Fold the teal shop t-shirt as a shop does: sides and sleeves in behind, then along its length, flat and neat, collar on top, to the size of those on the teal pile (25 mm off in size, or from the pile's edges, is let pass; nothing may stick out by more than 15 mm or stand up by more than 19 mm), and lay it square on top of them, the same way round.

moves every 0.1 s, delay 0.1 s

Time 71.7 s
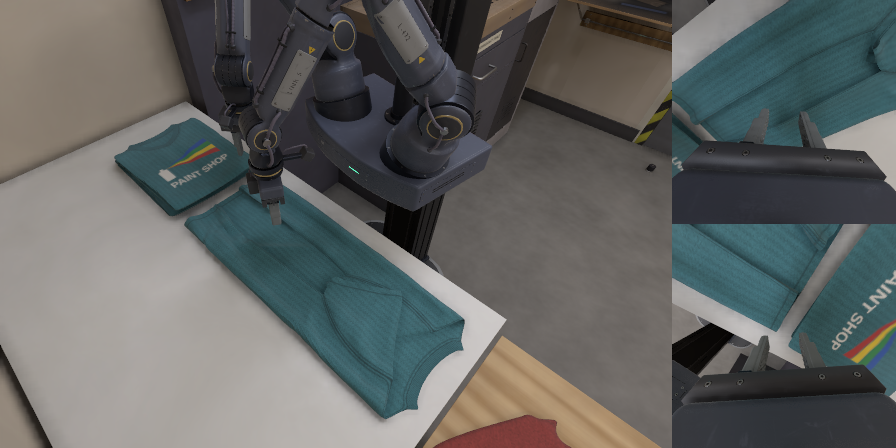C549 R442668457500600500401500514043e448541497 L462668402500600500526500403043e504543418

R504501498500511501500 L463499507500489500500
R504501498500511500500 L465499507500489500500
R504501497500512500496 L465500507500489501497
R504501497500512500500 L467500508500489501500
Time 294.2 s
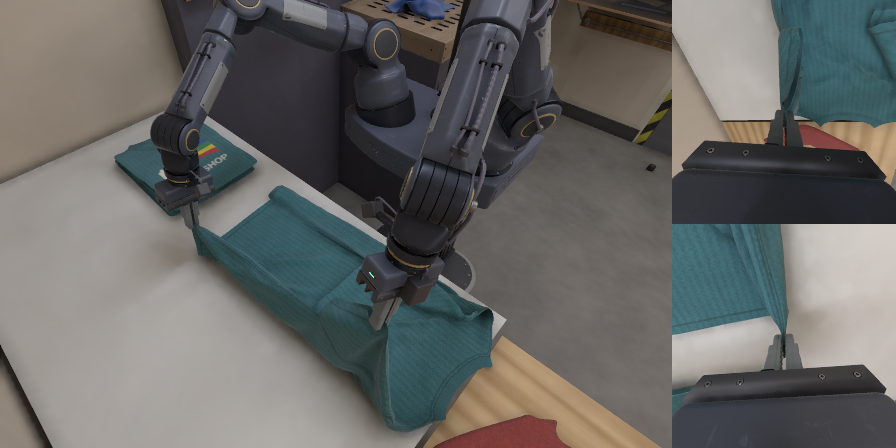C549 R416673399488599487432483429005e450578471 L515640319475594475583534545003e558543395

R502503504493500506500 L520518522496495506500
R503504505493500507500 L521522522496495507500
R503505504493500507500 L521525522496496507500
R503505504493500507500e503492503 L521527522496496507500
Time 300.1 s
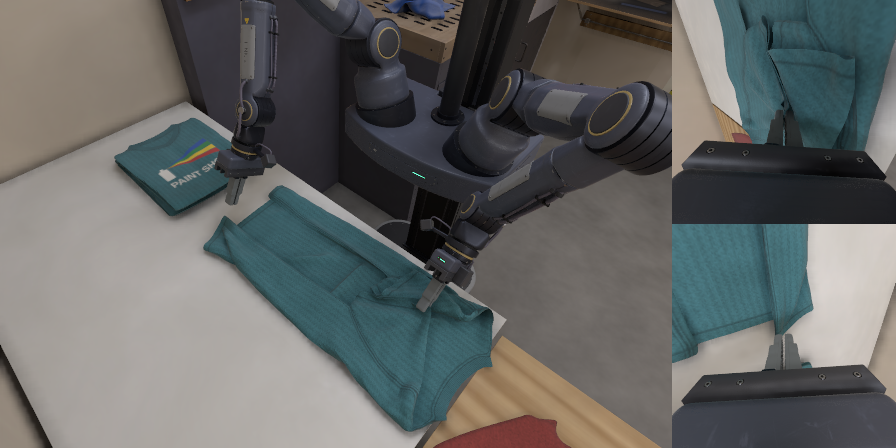C549 R434673417467588465440452436003e462555478 L543684350451571448558570541003e593573352

R497497491504500497500
R498498492504500496500e498504495
R499499492504500496500e490508503
R496501486507500494495e480519505
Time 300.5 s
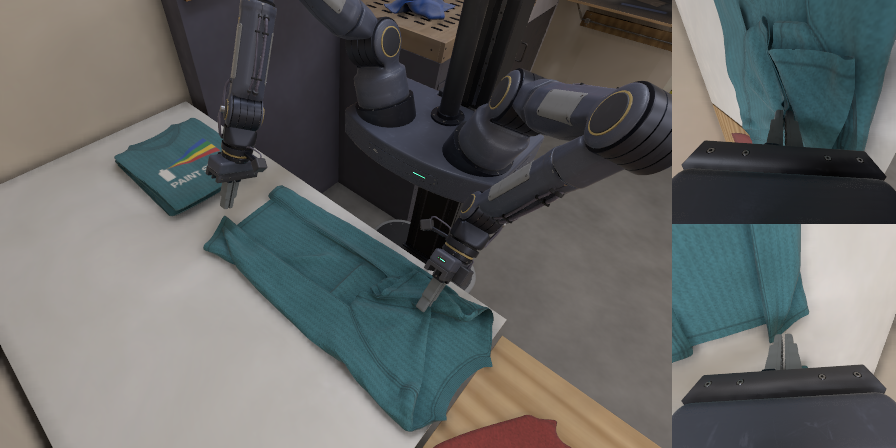C549 R433672412471591470437459434003e467553471 L543684350451571449558570541003e593573352

R491505476511501491500e472533498
R489511470513500488500e472544486
R488516471512500487500
R490519478511500489500
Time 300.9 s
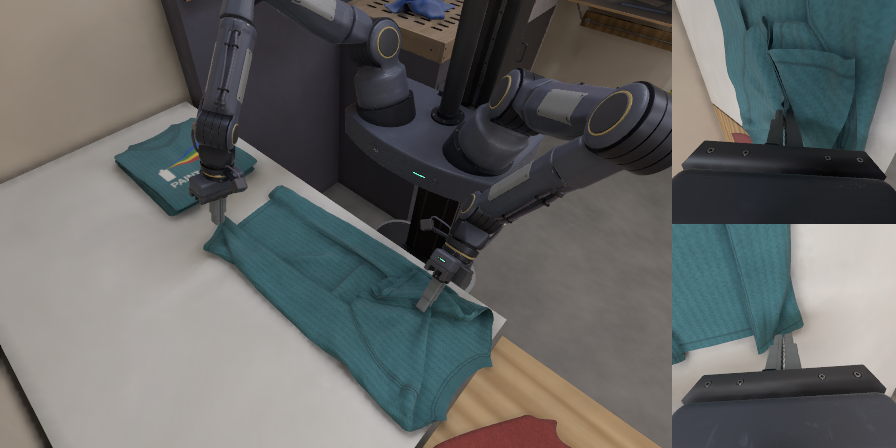C549 R429675402485598486433479429000e457566470 L543684350451571449558570541003e593573352

R493520486510500491500
R496520492507500493500
R497518496504500496500
R498514499503500498500
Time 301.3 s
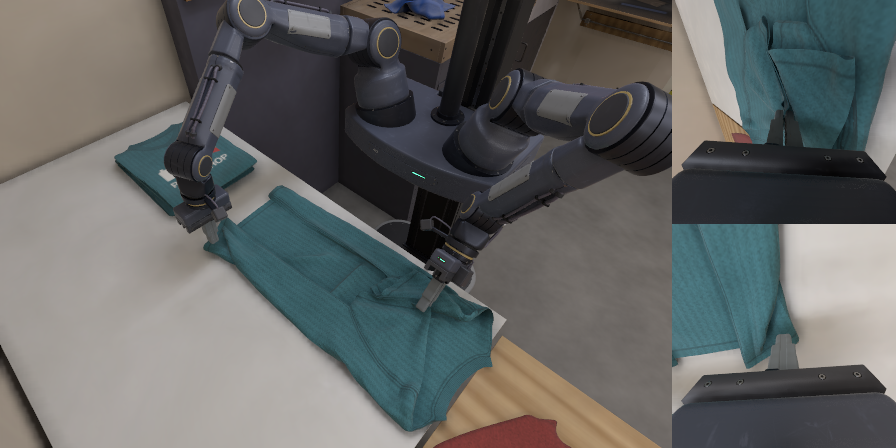C549 R426684396499600498431498428000e452583460 L543684350451571449558570541003e593573352

hold
R500500501
hold
hold
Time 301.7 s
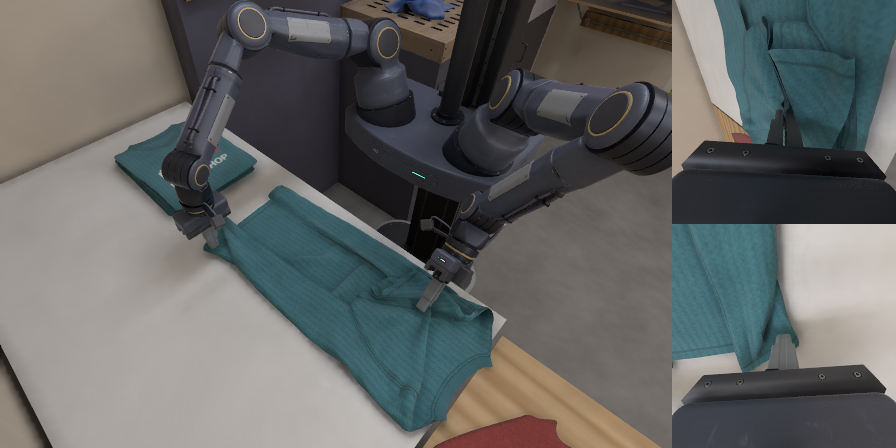C549 R425687395500600500431500428000e452587457 L543684350451571449558570541003e593573352

R500500501
R500501501
R500502501
R501502501
R501502501
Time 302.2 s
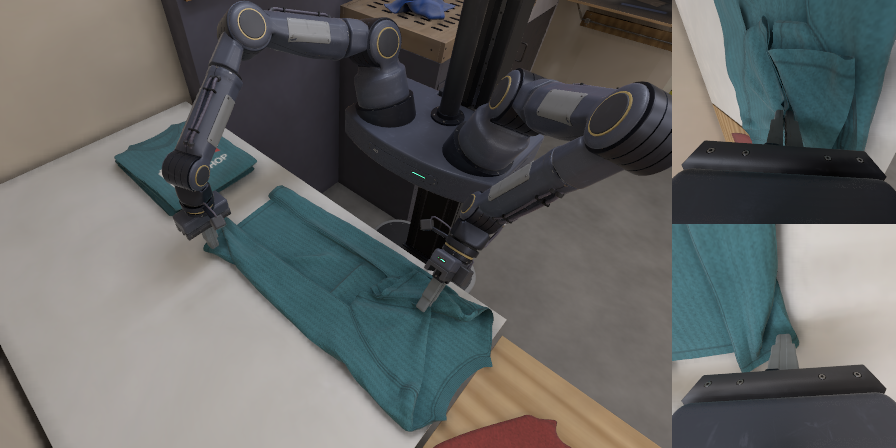C549 R425687396500600500431500428000e452588457 L543684350451571449558570541003e593573352

hold
R500502501
R500502500
R500502500
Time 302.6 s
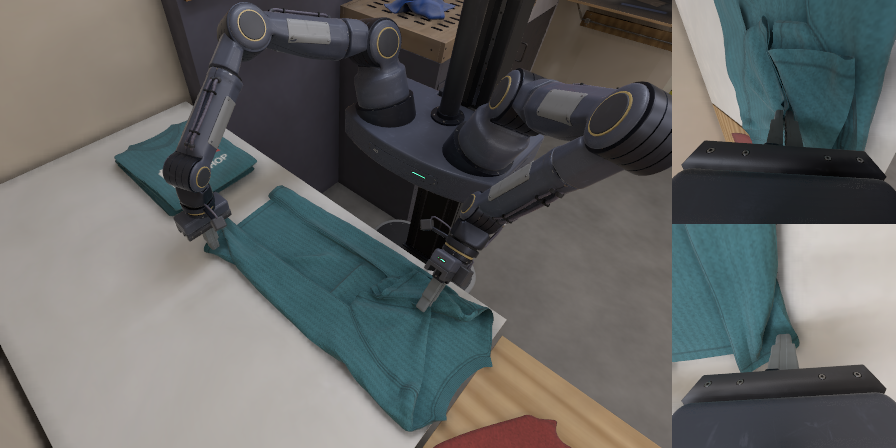C549 R425688396500600500431500428000e452588457 L543684350451571449558570541003e593573352

R501501501
R501501501
R500501501
R500502502
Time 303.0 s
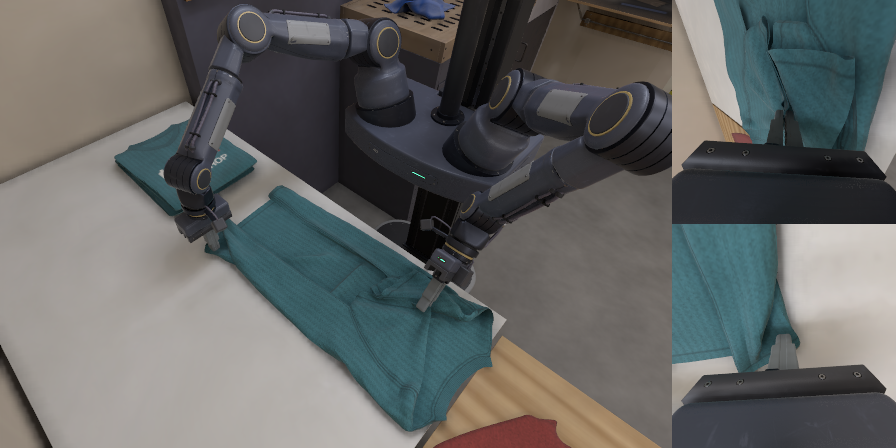C549 R425689396500600500431500428000e452589457 L543684350451571449558570541003e593573352

R499502503
R498502504
R497501506
R496501507
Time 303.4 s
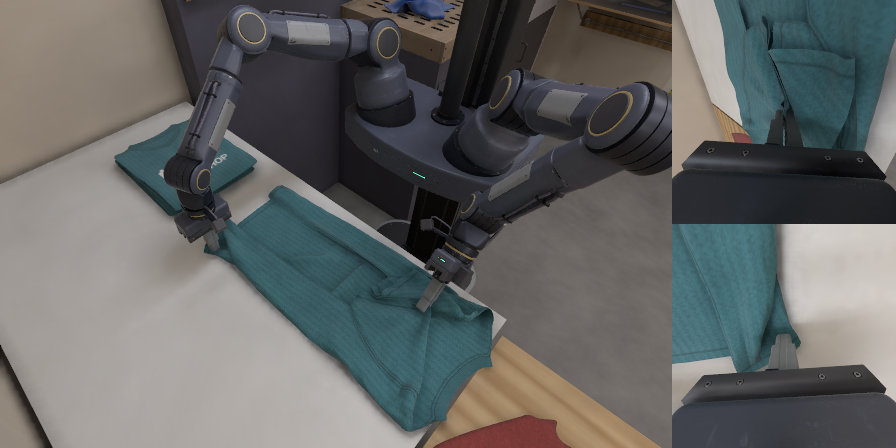C549 R425690396500600500431500428000e452589457 L543684350451571449558570541003e593573352

R496501507
R496501508
R496502509
R495502509
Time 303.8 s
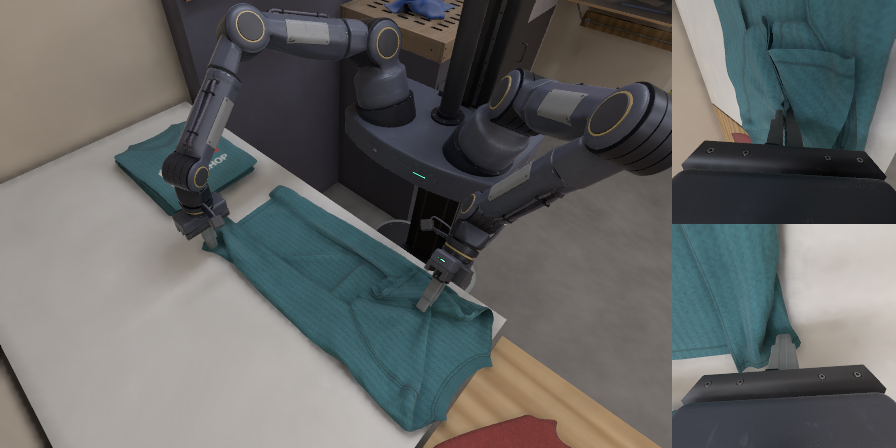C549 R423690398500600500431500428000e451589459 L543684350451571449558570541003e593573352

R495501508
R495501508
R496502509
R496502509
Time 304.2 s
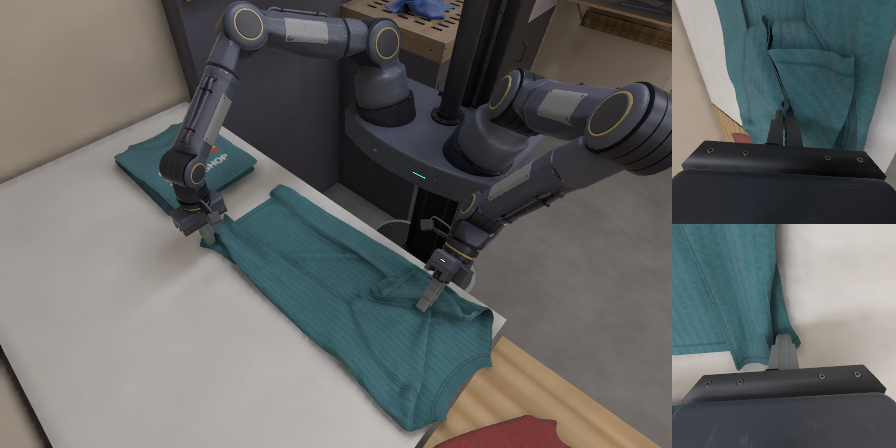C549 R421690401500600500431500428000e450589461 L543684350451571449558570541003e593573352

R495502509
R495501508
R496501508
R497502507
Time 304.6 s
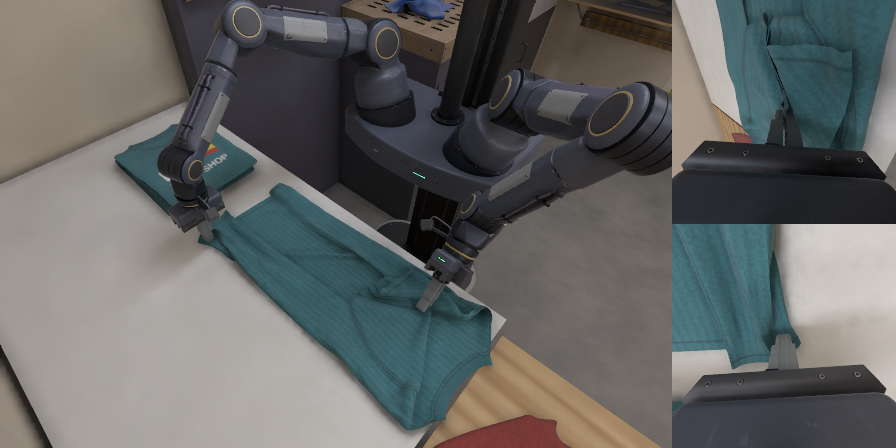C549 R420690404500600500431500428000e449588463 L543684350451571449558570541003e593573352

R497502506
R497502505
hold
hold
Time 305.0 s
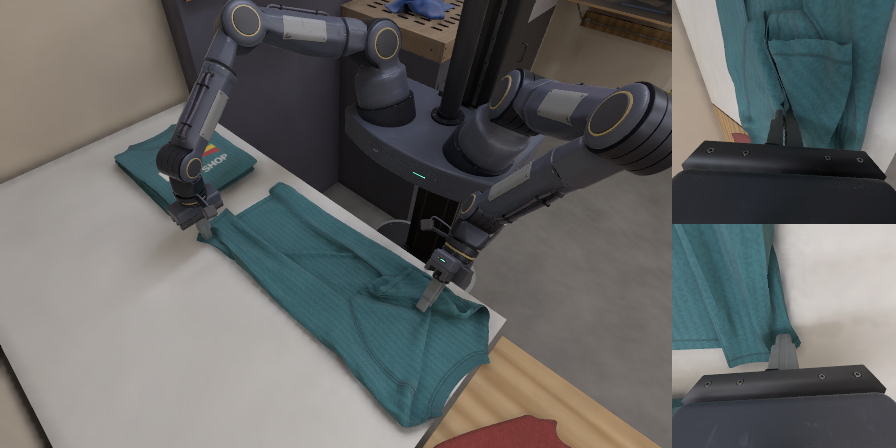C549 R418690405500600500431500428000e449588464 L543684350451571449558570541003e593573352

R500501503
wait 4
R500502502
hold
R500500502 L501499501500500500510
R500498502 L501499501500500500507
R500496502 L501499501500500500515
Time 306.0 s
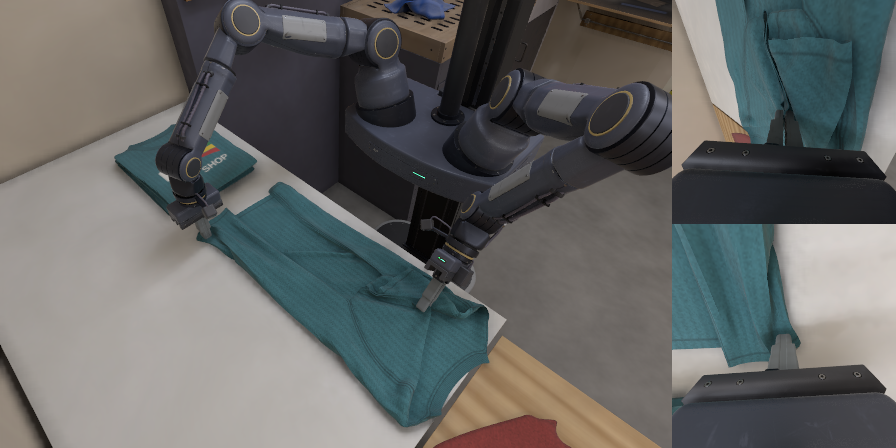C549 R418690406500600500431500428000e449588464 L543684350451571449558570541003e593573352

R501494501 L501498501
R501492501 L502496502500500500508
R501491501 L505494505
R500491501 L508490507
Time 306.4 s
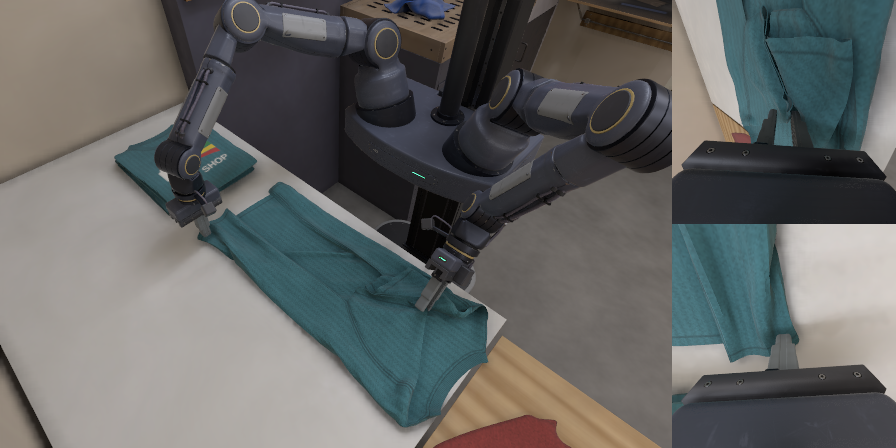C549 R418688406500600500431500428000e449586464 L544684350451571449558570541020e593572352

R501491500 L510486509501501498500
R501491500 L512484510503503495504
R501491501 L511483510504505491500
R502491503500500500510 L508484509503507488500
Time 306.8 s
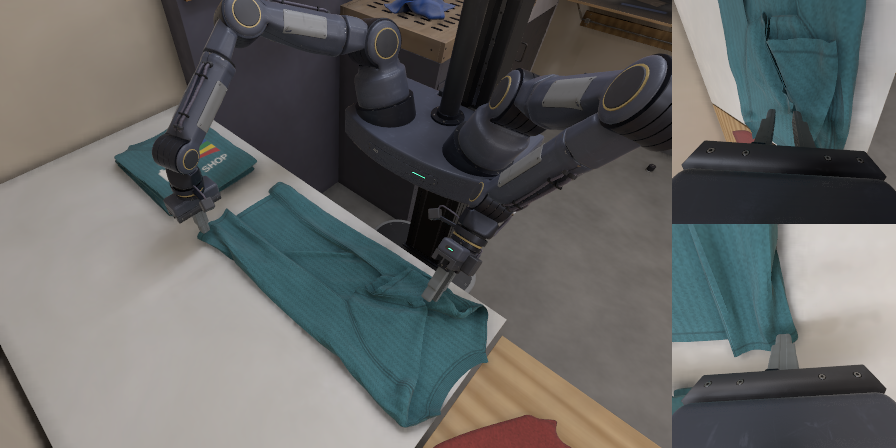C549 R418685406500600500431500428000e449584465 L548679354453573451561567542024e596565357

R506490507499500500507 L503489508502510488500
R511490511499500501510 L499493506502511489503
R515490515 L497494506501512490500
R519490518499500501512 L497495506501512490500
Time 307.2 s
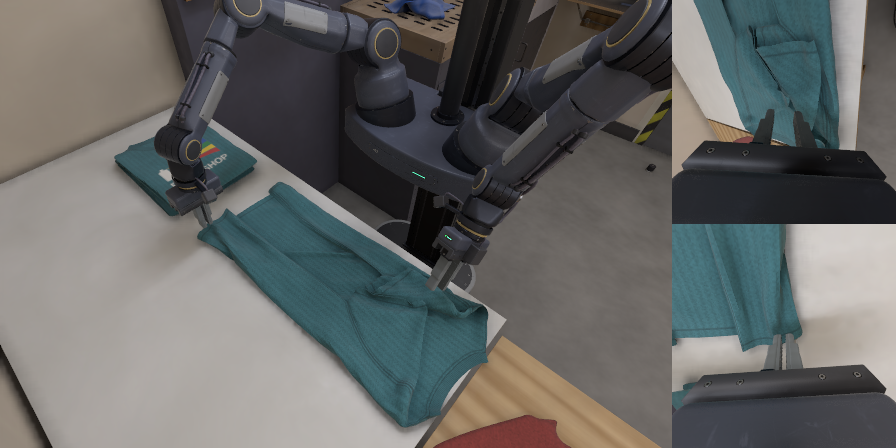C549 R421681408499600499431499428004e450579468 L549674357460582460577554535027e594551367

R521490522 L497496506501512490500
R524491524499500501507 L497496506501513491503
R524493523499500501500 L497496506502513491500
R523495522499500501504 L498497506502512491500
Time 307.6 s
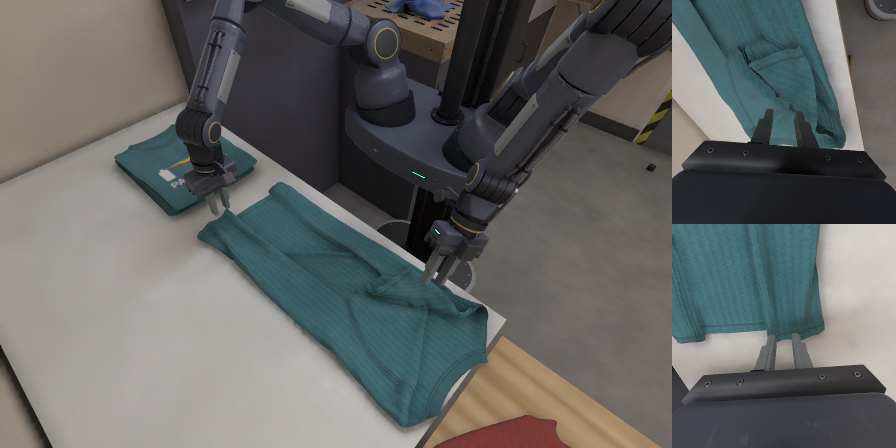C549 R429677417497600498431497428023e453569475 L548672359466588468589542519030e589545375

R521497521499500501500 L497498506501513492500
R520499520499500501504 L498499507501513493503
R521499519 L498499506502513493500
R521500519499500500503 L498499506502513493500
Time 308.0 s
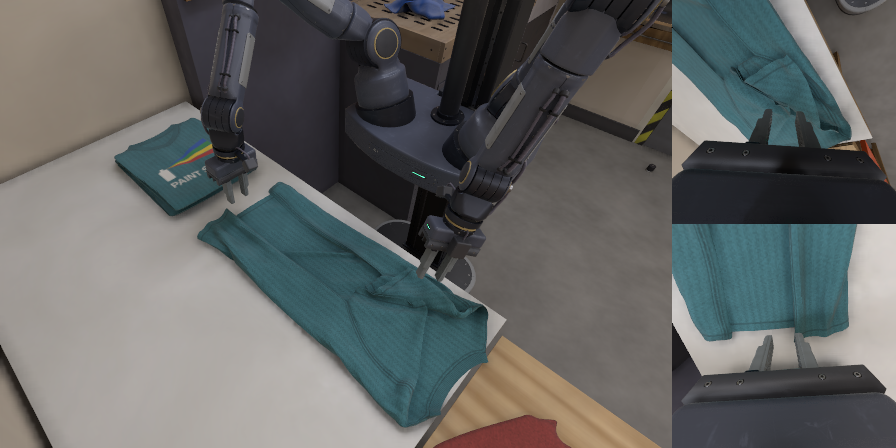C549 R439676425495600496431494428031e457561480 L546671362471593476595530502033e583541381

R521500520 L498499507502513493500
R520501520499500501503 L497499507502514493500
R519501517 L498500507502513494500
R518501516 L498501506502513495503
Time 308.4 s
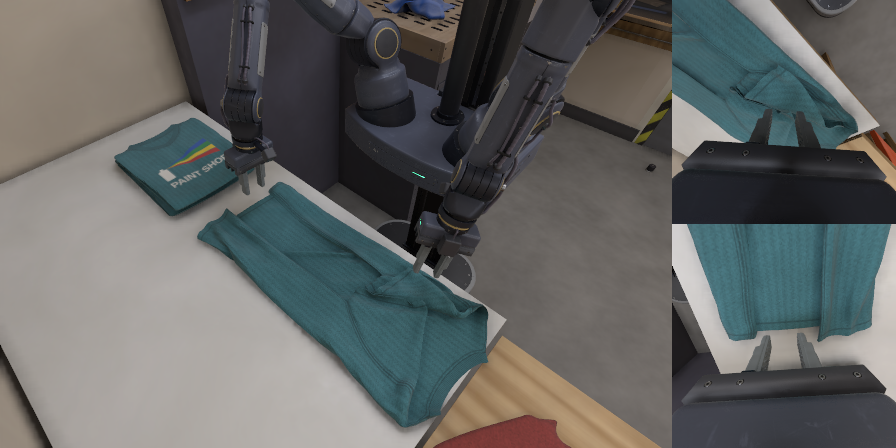C549 R447676433495600495431492428037e461555483 L545671364477596484597520484033e577539387

R515501514 L498502506502514495500
R513501513499500500503 L498502507502514495504
R510501510 L497503507502514496500
R507501508e501499502 L497504507503514496500
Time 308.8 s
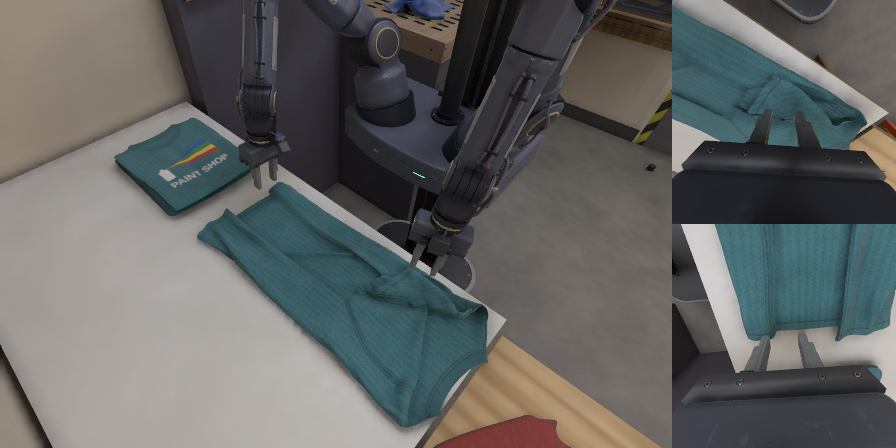C549 R454677439494600494431492428040e463552484 L544672367482598491593514465037e572540388

R505502504e499501500 L498505507503514496500
R503503503e498502499 L498505507503514497500
R503503503e499502497 L498506507503514497500
R502503502e499502497 L498507507502514498503
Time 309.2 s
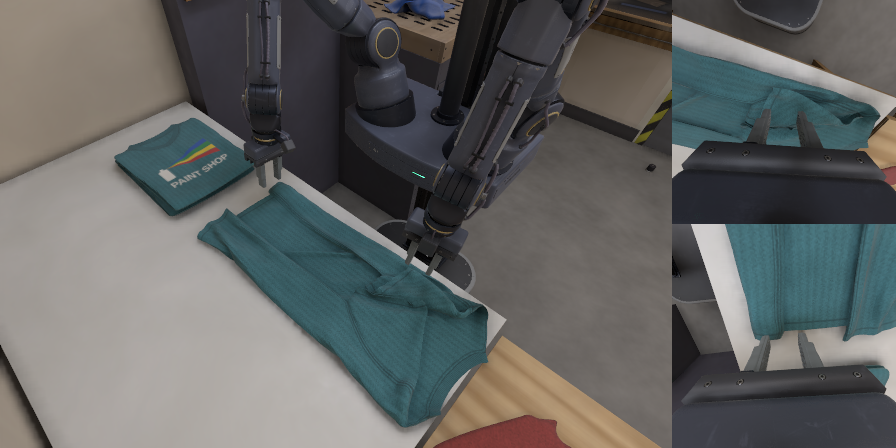C549 R456678441494600494431491428040e464552485 L543674370487599498584510447037e570541387

R502504501e498503497 L498507508502514498500
R501504501 L498507508503514498500
R501503501 L497508507503514498500
R501502501 L498507506502511499500
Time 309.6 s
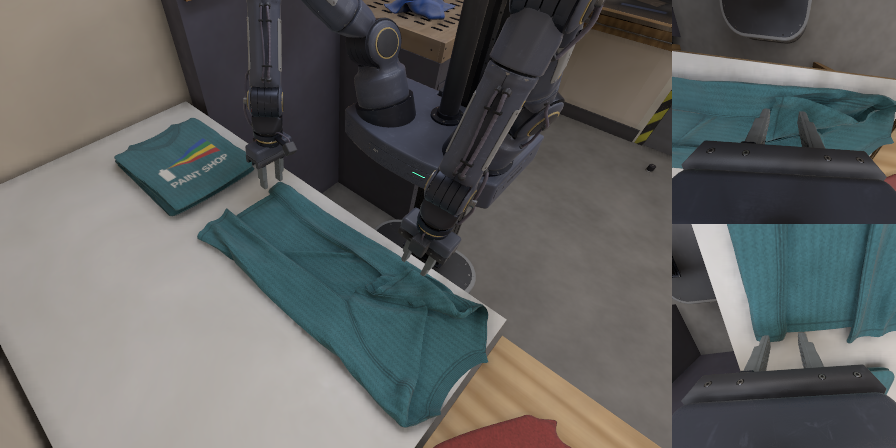C549 R456680442494600494431492428040e463552484 L542677373490599504572510431040e567544384

L500503504501506499500
hold
hold
hold
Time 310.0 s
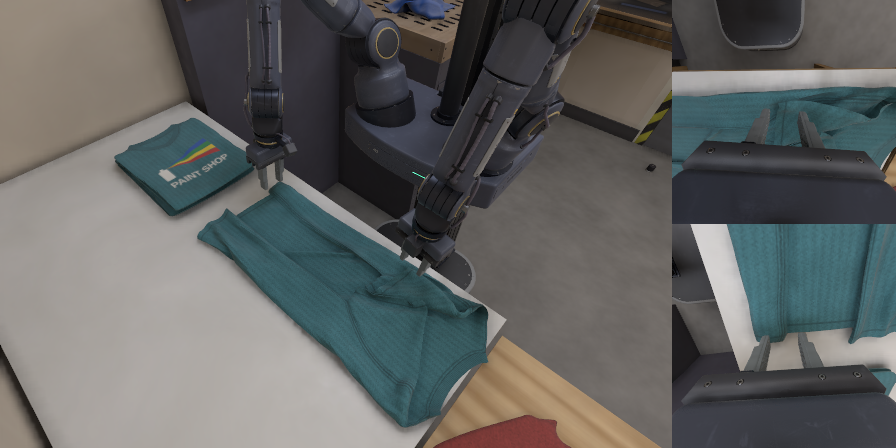C549 R456680442494600494431492428040e463553483 L541679374493599507564510424040e566546383

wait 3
R501500500
hold
hold
R500499500
R500499500500500501497
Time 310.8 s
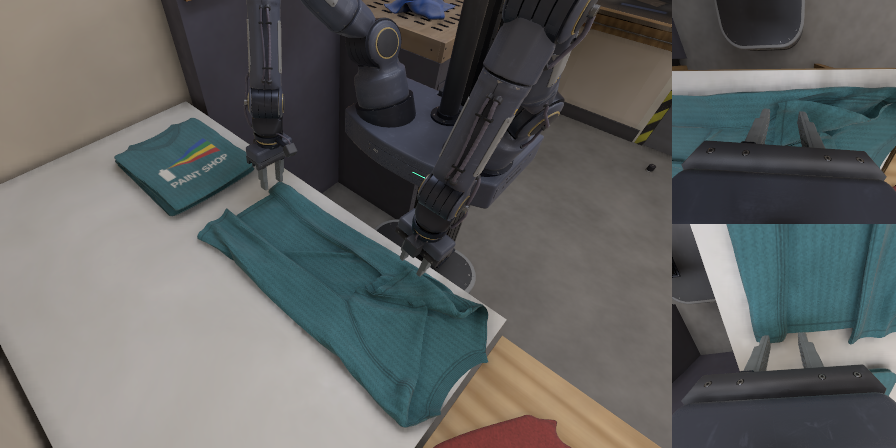C549 R456680442494600494431492428040e463553483 L541679374493599507564510424040e566546383

R501502500 L500502500
R503504501 L499506500500500501496
R502507501499500501500 L499508500501500501500
R502508501499500501495 L499509501501500501494
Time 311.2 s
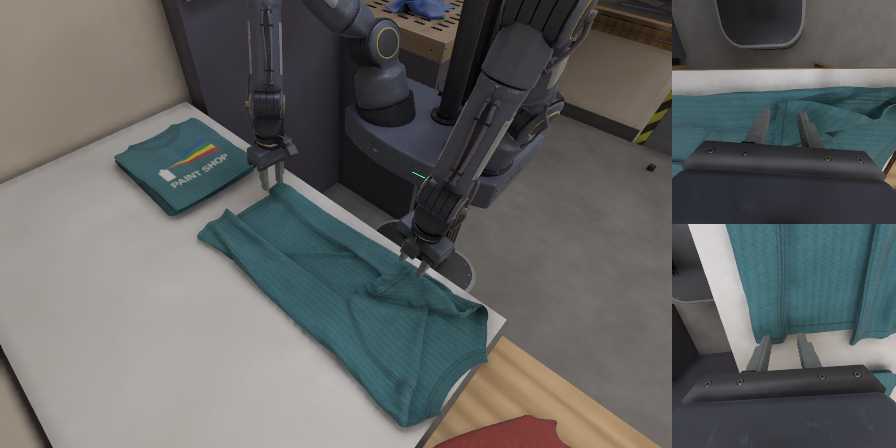C549 R457682442494600494431491428037e463553481 L540681374492599507564511424040e565547382

R503508500499500501500 L499510501
R503508500499500501500 L499510501
R503508501499500501500 L499509500
R502506501499500501500 L499507500500500501500
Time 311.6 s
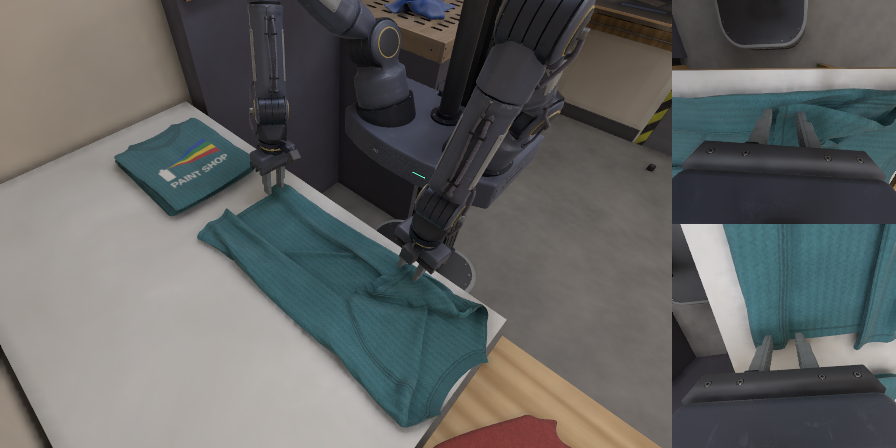C549 R457686442492599492431489428032e463554477 L540685374492599508564512424034e563551378

R502503501
R501501501500500500497 L500501501
R501500501 L501500501500500500497
hold
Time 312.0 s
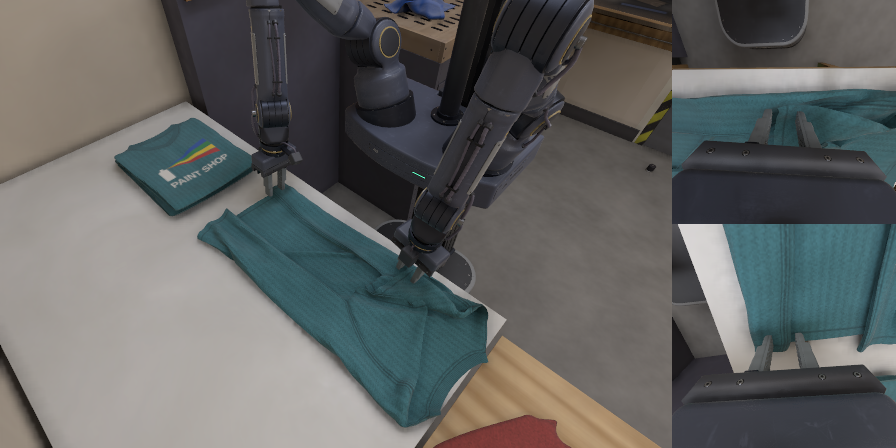C549 R458687442492599492432488428032e464555474 L539687374491599508564512424034e562552377

hold
hold
L500499500500500500508
hold
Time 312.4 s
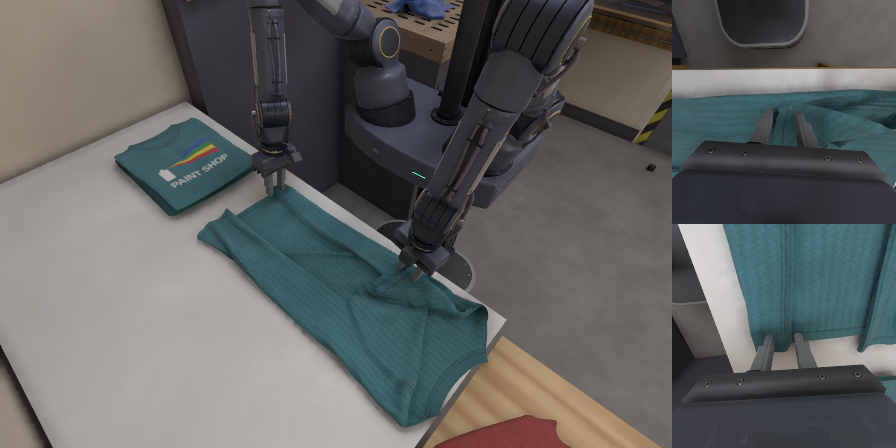C549 R458687442492599492432488428029e464555474 L539687374491599508564512424031e562552376

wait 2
L501500501
R500500500499500501500 L501501501
R500501500 L501501501
R501502500500500500500 L501501500
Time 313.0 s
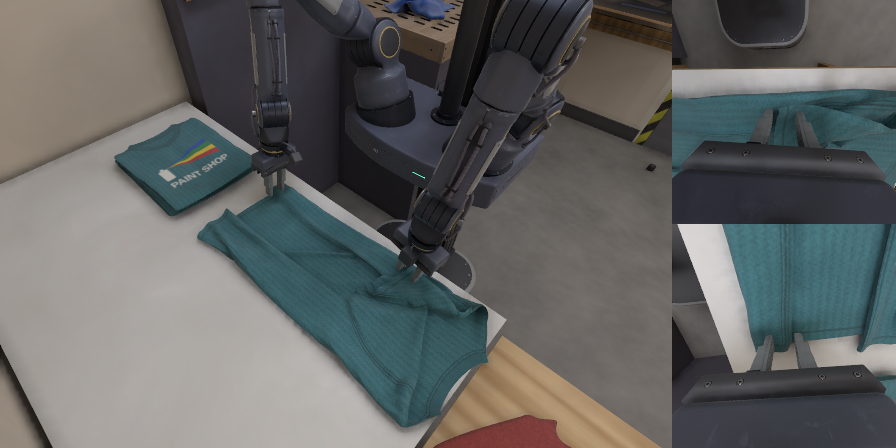C549 R458687442491599491432488428029e464555473 L539687374491599508564512424032e562553376

L500501500
R501501501 L500502501
R501502500
L501501501
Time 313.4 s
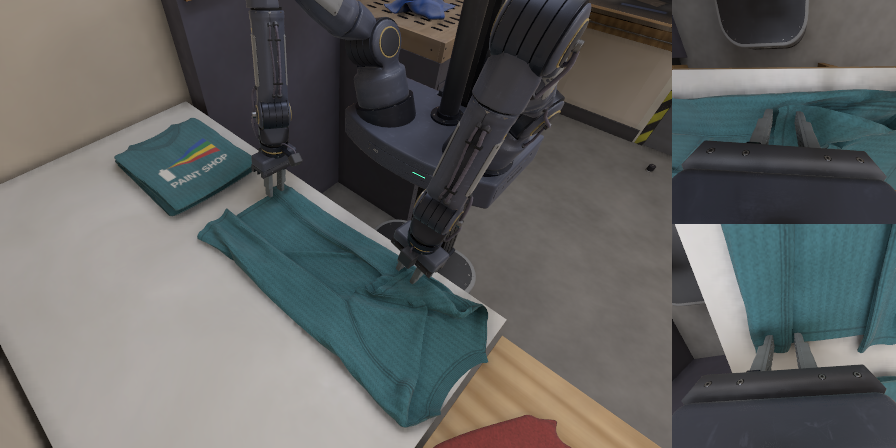C549 R458688442491599491431488428029e464555472 L539688374491599508564512424032e562553376

R500501500 L500501501
R500501501 L500502501
hold
R501501501
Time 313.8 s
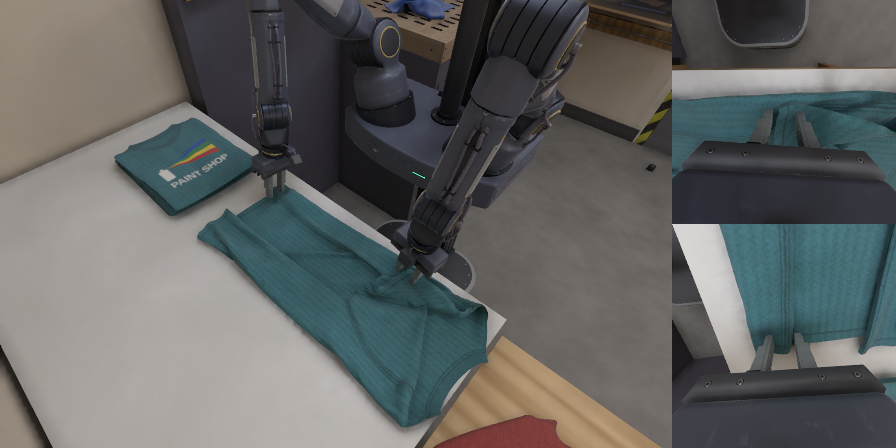C549 R458689442491599491431488428029e464556472 L539688375491599508564512424032e561554376

hold
hold
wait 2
L501501501
R500501501500500500496 L501501500500500500496
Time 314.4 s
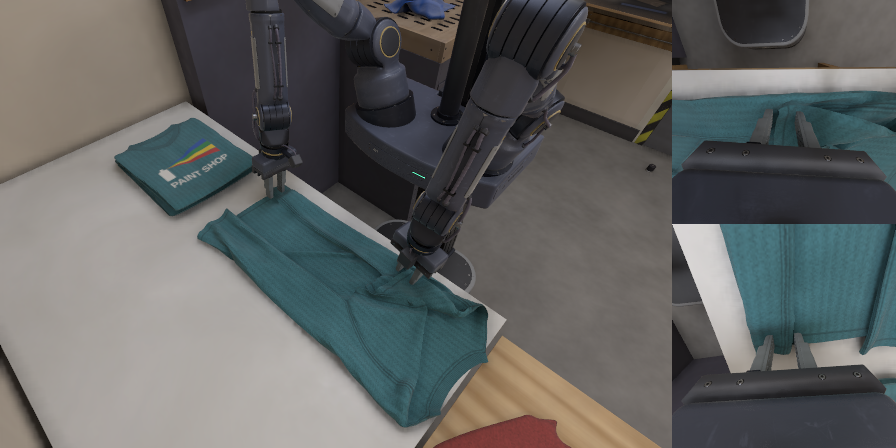C549 R458689442491599491431488428029e464556471 L539689375491599508564512424032e561554376

R501501501 L502501499
R502501502500500500492 L502501499500500500490
R502501502 L502501499
R503501503500500501490 L502501499500500500496
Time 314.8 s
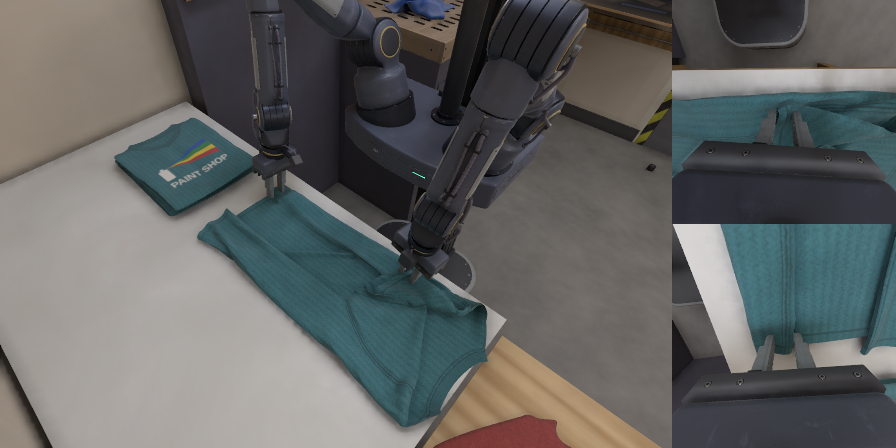C549 R458689442492599492431488428021e464556471 L540689374491599508564512424022e561554375

L502501498
R502501502500500500496 L503501498500500500496
R502501502 L503502498
R503501502500500500496 L502502499500500500496
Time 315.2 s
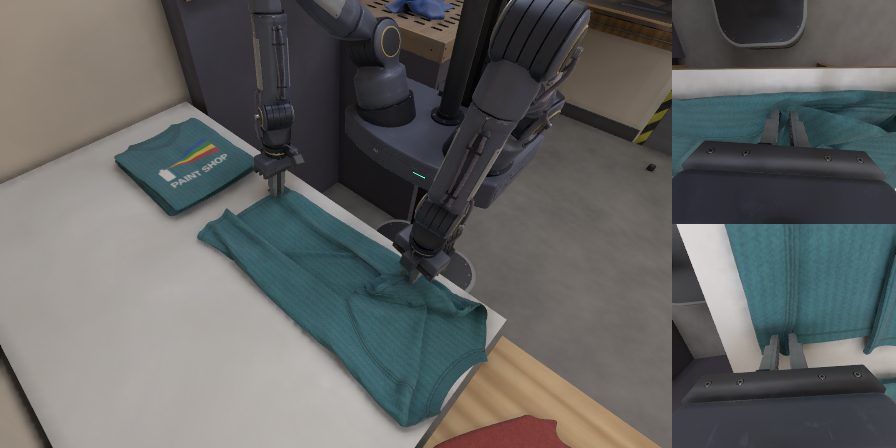C549 R459689443491599492431488428013e465556469 L540689373491599508564512424014e562555375

R503502502 L503501499
R503502502500500500497 L503501498501500501497
L503502498
R503501502 L502502499500500500495
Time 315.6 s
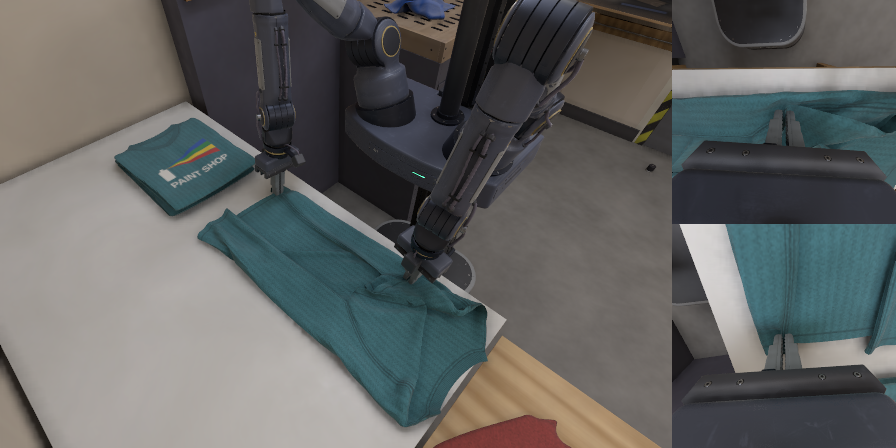C549 R459689443491599491431487428003e466555468 L541689372491599509564513424005e563555374

R502502502
R502502502 L501501500
hold
hold
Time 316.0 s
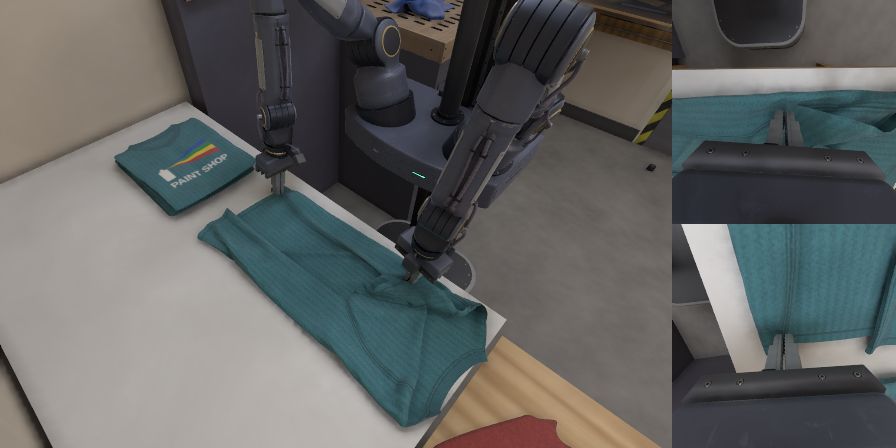C549 R459689444491599491431487428003e467555467 L541689372491599509564512424004e563555373

hold
hold
hold
hold
hold
L501502500
hold
L501501500
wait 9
L501502500
hold
L501501500
hold
hold
hold
hold
L501502500
hold
L501501500
hold
hold
hold
hold
L501502500
hold
L501501500
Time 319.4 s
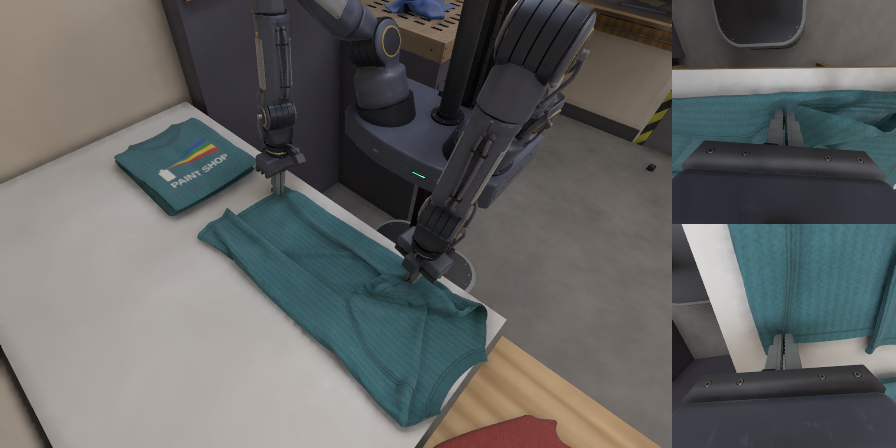C549 R460689444491599491431487428003e467555467 L541689372491599509564512424004e563555373

hold
hold
hold
hold
L501502500
hold
L501501500
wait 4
L501502500
hold
hold
L501501500
hold
hold
R502500501 L501499500
R502498502500499499500 L501496500
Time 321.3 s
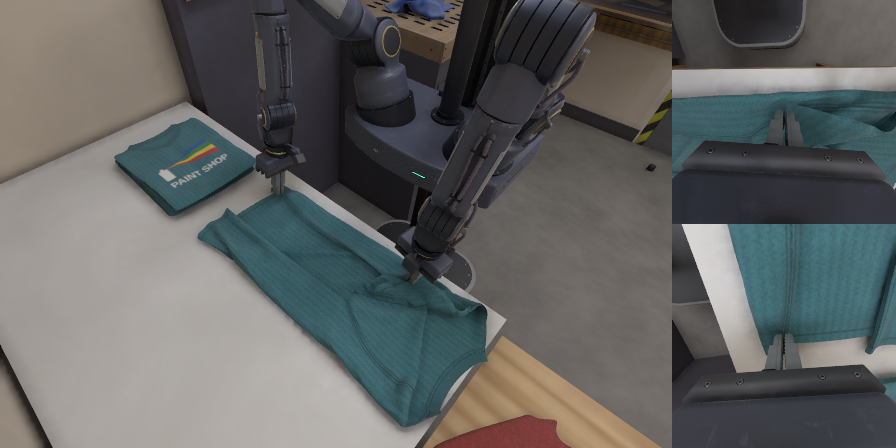C549 R460689444491599491431487428003e467555467 L541689372491599509564512424004e563555373

R502497502 L502493500499500500500
R502496502501500499500 L502490501499501500500
R502495502501500499500 L502487500499502499500
R502494503501500498500 L502485500499503499500
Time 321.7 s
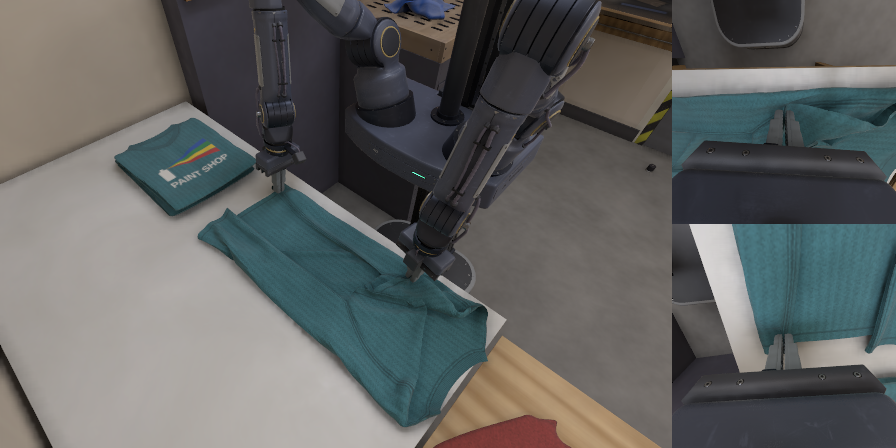C549 R460688444492599492432489428003e465555471 L542686372491599508563511424004e564552375

R503493504 L502483500499504499500
R503492504501500499500 L503482499498504499500
R504492504502500498500 L504479499498506499500
R504492505502500498500 L505478499498508498500
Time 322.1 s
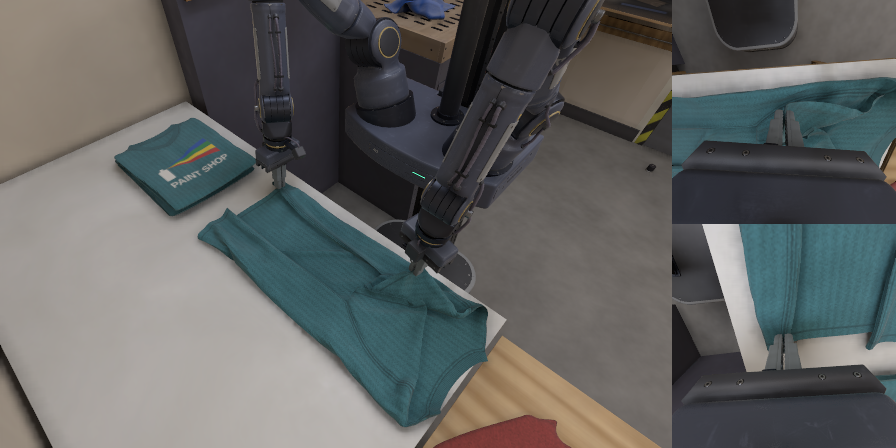C549 R461685446494600494431492428003e464553477 L542679371493600506559509420004e567547381

R504492507502500498500 L506477498498511498500
R505492507502500498500 L507476497497513498500
R506492508502500498500 L508476498497514498500
R506492508502500498500 L508477498497513498500
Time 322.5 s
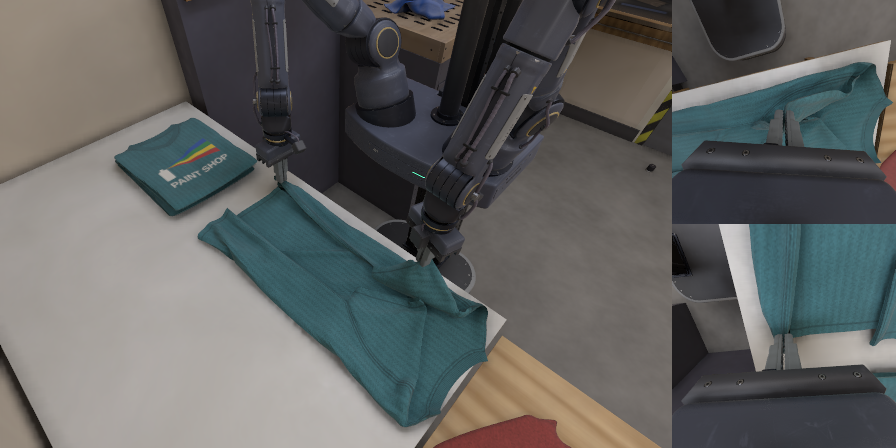C549 R463682448498600497431496428002e464552482 L545669370497600503545504411004e573540388

R505493507502500498500 L507479498498513498500
R504495506502500498500 L506482498498511498500
R502497504 L503490499
L501497500500502499500
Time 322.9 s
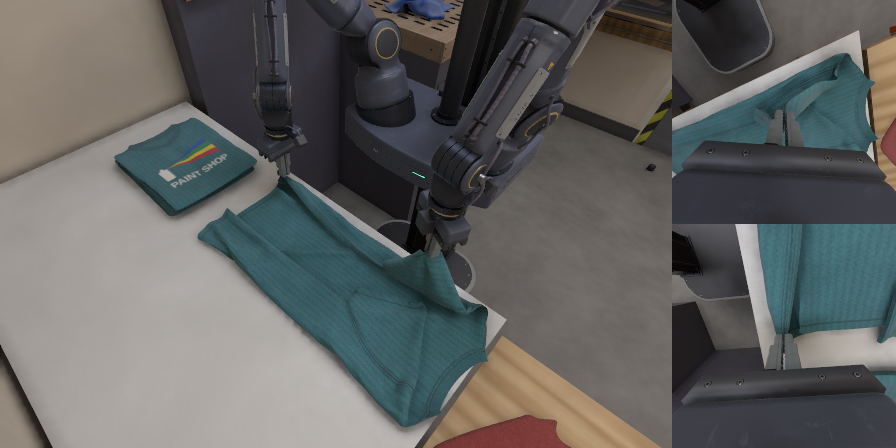C549 R464679451501600500431500427002e464551486 L547660369499600500529500404004e580535393

L501500500500501500500
hold
hold
hold
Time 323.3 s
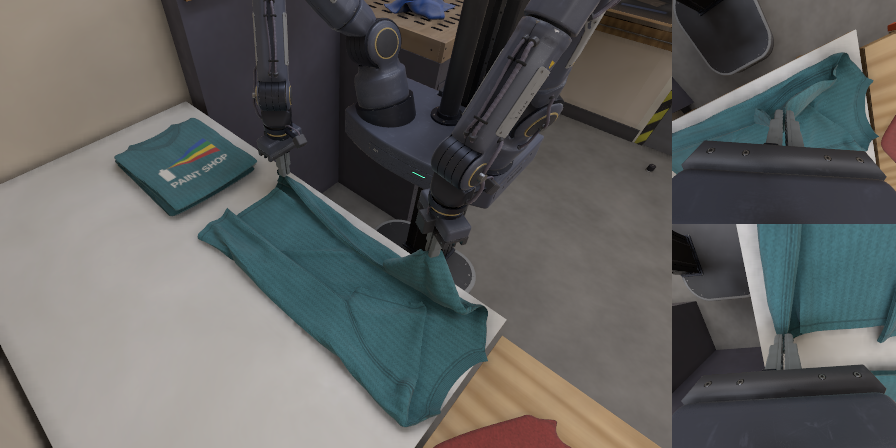C549 R464679451501600500431500427002e464551487 L547660369500600500528500404004e581535393

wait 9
R502497502 L502495500500503500500
R503495504 L503490500500506500500
R504494506 L504487500500508500500
R505494507 L504487500500509500500
